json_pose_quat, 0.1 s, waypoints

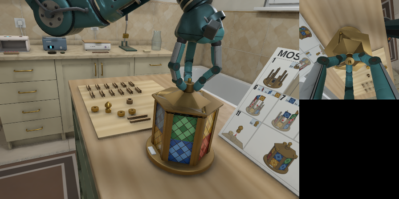R 368 -410 189, -1 1 -100, -24 97 1, 19, tips 0 -17 151, 16 9 152, -15 9 152. Base. Camera -7 -637 324, 68 63 -39, 70 -71 7
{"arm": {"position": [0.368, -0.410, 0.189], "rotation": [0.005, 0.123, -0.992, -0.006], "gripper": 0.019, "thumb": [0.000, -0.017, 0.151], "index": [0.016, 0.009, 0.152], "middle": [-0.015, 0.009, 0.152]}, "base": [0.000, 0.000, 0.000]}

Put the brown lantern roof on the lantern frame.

{"arm": {"position": [0.368, -0.410, 0.186], "gripper": 0.004, "thumb": [0.000, 0.007, 0.138], "index": [-0.014, -0.008, 0.128], "middle": [0.016, -0.008, 0.128]}}
